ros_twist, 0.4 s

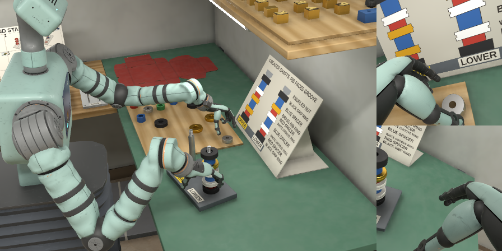R 440 -220 967, 0 34 -94, 100 0 0, 81, tips 13 -10 103, 18 89 104, 3 90 105. L 609 236 865, 18 -33 -93, -87 -49 0, 42, tips 13 -1 105, 13 -76 106, 5 -36 62. Base. Camera 293 -1304 1765, 10 87 -49, 99 -15 -6

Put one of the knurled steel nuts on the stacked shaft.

right_twist: {linear: {x: 0.000, y: 0.000, z: 0.000}, angular: {x: 0.00, y: 0.00, z: 0.00}}
right_gripper: {position: 0.081}
right_thumb: {thumb_x: 0.000, thumb_y: 0.000, thumb_z: 0.000}
right_index: {index_x: 0.000, index_y: 0.000, index_z: 0.000}
right_middle: {middle_x: 0.000, middle_y: 0.000, middle_z: 0.000}
left_twist: {linear: {x: -0.001, y: 0.002, z: -0.020}, angular: {x: 0.02, y: 0.00, z: 0.00}}
left_gripper: {position: 0.042}
left_thumb: {thumb_x: 0.000, thumb_y: 0.000, thumb_z: 0.000}
left_index: {index_x: 0.000, index_y: 0.000, index_z: 0.000}
left_middle: {middle_x: 0.000, middle_y: 0.000, middle_z: 0.000}
cmd_vel: {linear: {x: 0.000, y: 0.000}, angular: {z: 0.000}}
